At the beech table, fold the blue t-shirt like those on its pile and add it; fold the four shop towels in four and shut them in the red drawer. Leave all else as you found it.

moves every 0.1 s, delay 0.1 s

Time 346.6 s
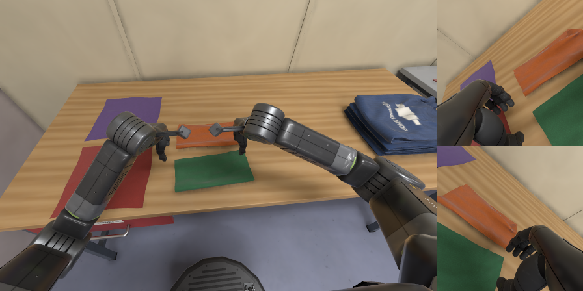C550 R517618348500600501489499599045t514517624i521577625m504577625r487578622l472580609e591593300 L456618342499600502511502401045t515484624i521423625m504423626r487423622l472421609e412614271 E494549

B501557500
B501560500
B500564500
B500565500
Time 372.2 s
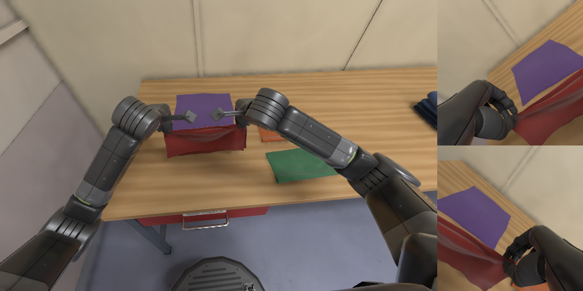C550 R518607359499599516490484598000t516544622i521558625m504557624r487553622l472555609e590592301 L459607353498599517510517402000t517455622i522440626m504442624r487446622l472444609e417611278 E494549

R500504502 L499504503
R500510504502500501500 L499510504501500500500
R500514505502500501500 L499515505502500500500
R500519504503500501500 L499520503503500500500
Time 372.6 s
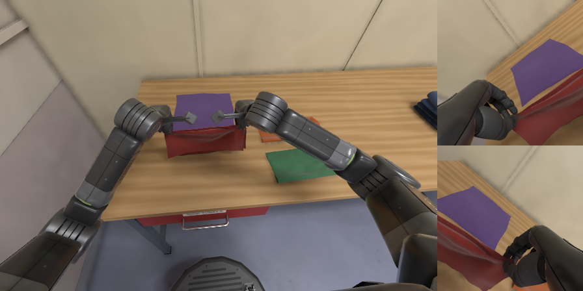C550 R518610361498598518490482598000t516544622i521558625m504557624r487553622l472555609e590593301 L459610355498598518510518402000t517455622i522440626m504442624r487446622l472444609e417612277 E494549

R500522501504500501500 L499522501504500500500
R501525493506500501500 L499524492506500500500
R501524484508500501500e511513481 L501523484507500501500
R502522476508500501500 L502522476508500501500
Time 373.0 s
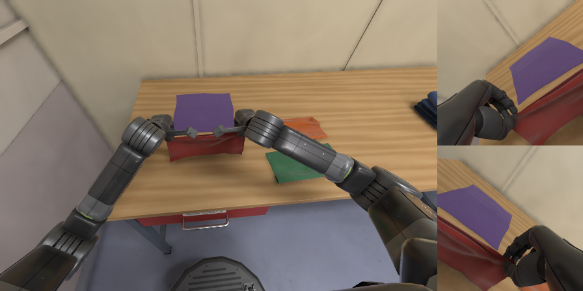C551 R518620360497597524490476596000t516544622i521558625m504557624r487553622l472555609e592598296 L459620354498597524510524403000t517455622i522440626m504442624r487446622l472444609e416616270 E494549

R502520472508500501500 L503521472508500501500
R502521471507500501500 L503521471508500501500e489512462
R503519472508500501500 L503519472508500501500e490509464
R503518473508500500500 L502517473507500500500
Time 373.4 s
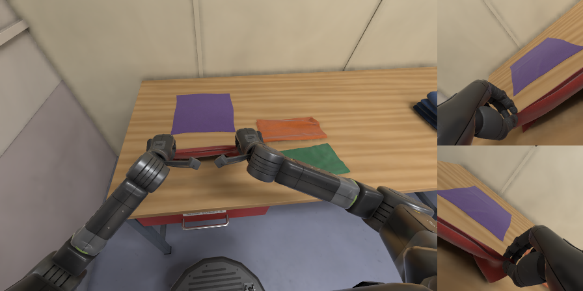C550 R519628351496594535490465593000t516544622i521558625m504557624r487553622l472555609e597604287 L460628345496594534510535407000t517455622i522440626m504442624r487446622l472444609e412622256 E494549

R503517472507500500500 L502517472507500500500
R502517472507500501500 L502517471507500501500
R502516472507500501500e508508477 L503517471508500501500
R503516473507500501500e508507478 L503516473508500501500
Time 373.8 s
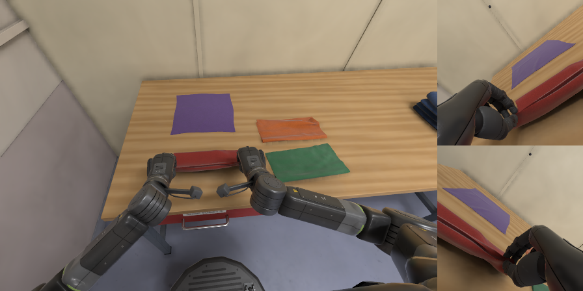C550 R520635340495589545491455589000t516544622i521558625m504557624r487553622l472555609e601609277 L461635334495590544509544411000t517455622i522440626m504442624r487446622l472444609e409625241 E494549

R503514475507500500500m500494498e507507479 L502514475507500501500
R502513478506500500500e505506481 L502511478505500501500
R502509483505500500500 L502509483504500500500
R501506489503500501500t502518492r500499500 L501506489503500500500
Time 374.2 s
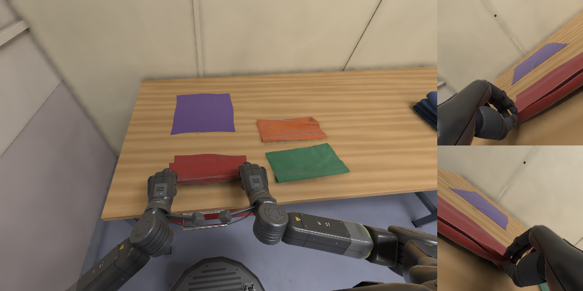C550 R521641331494585553491447584000t516544622i521558625m504557625r487553622l472555609e603611269 L462640324494585552509552415000t517454622i522440626m504442624r487446622l472444609e408626228 E494549

R501504494 L500505493502500500500
R500502497i499486495
Rl500499500 L500501500
Ri499485494
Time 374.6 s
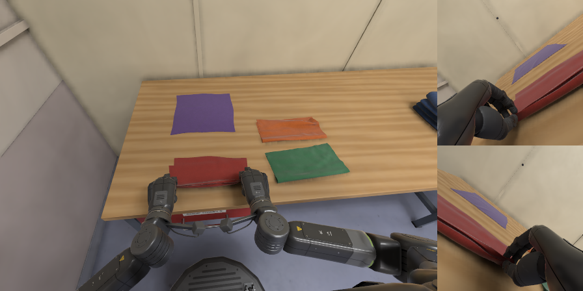C550 R521642328493584554491445583000t516544622i521558625m504557625r487552622l472555609e604612266 L462642322494584554509554417000t517454622i522440626m504442624r487446622l472444609e407625223 E494549

hold
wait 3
R500500503 L500500502
hold
hold
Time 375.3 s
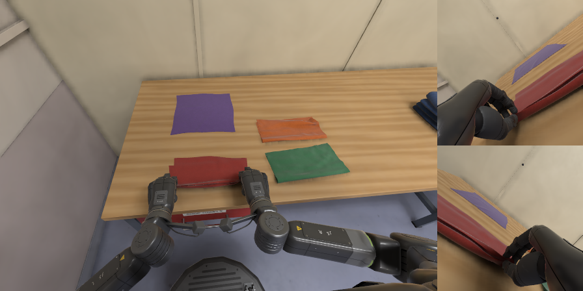C550 R521642328493584554491445583000t516544622i522557626m504557625r487552622l472554609e604612266 L462642322494584554509554417000t517454622i522440626m504442624r487446622l472444609e408625224 E494549

Rt502519491 L499500501
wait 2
R500501501501500500500 L500500501
Rt502518492m500494498 Lt501485493
Rt501512495i498489496m500496499r500501500l500501500 Lt500491496i499511496m501503499r500499500l500499500
